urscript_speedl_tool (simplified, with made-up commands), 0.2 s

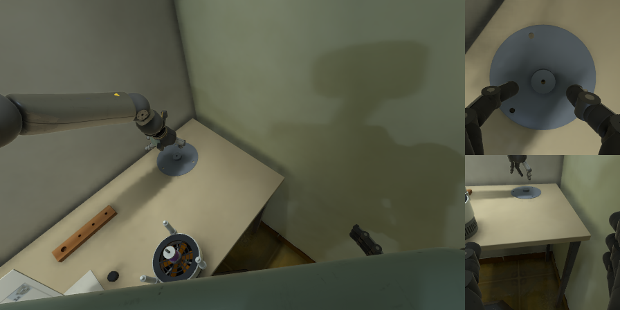R 261 549 86, -64 23 73, 73 -10 67, 126, tips 0 -75 145, 23 74 147, 0 74 147, -23 74 147. L -249 679 523, 1 94 34, 100 1 -7, 49, tips 0 34 145, 23 -100 132, 0 -32 146, -23 -99 132. Base. Camera 776, 0 82 57, 100 0 0

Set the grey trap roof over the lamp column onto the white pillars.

right: speedl(in_tool([-0.001, 0.002, 0.001, 0.00, 0.00, 0.00]), a=5)
right: rq_move(0)
right: set_thumb([0.000, 0.000, 0.000])
right: set_index([0.000, 0.000, 0.000])
right: set_middle([0.000, 0.000, 0.000])
right: set_ring([0.000, 0.000, 0.000])
left: speedl(in_tool([-0.039, 0.005, 0.093, -0.01, 0.00, 0.04]), a=5)
left: rq_move(156)
left: set_thumb([0.000, 0.000, 0.000])
left: set_index([0.000, 0.000, 0.000])
left: set_middle([0.000, 0.000, 0.000])
left: set_ring([0.000, 0.000, 0.000])
set_base([0.000, 0.000, 0.00])
